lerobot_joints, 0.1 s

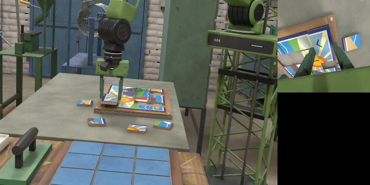R joints 6 59 101 1 21 -46, 873 -83 28, 0 1 -100, 63 -78 0, 54. Torso joints 816. Base. Camera 1869 878 391, -75 -62 -24, -65 75 8
{"j1.pos": 5.9, "j2.pos": 58.6, "j3.pos": 100.9, "j4.pos": 0.8, "j5.pos": 20.6, "j6.pos": -45.6, "grip.pos": 52, "t1.pos": 815.7, "forward.pos": 0.0, "left.pos": 0.0, "turn_left.pos": 0.0}

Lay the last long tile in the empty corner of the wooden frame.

{"j1.pos": 5.7, "j2.pos": 59.1, "j3.pos": 101.0, "j4.pos": -0.5, "j5.pos": 19.9, "j6.pos": -43.7, "grip.pos": 41, "t1.pos": 815.6, "forward.pos": 0.1, "left.pos": 0.0, "turn_left.pos": 0.0}
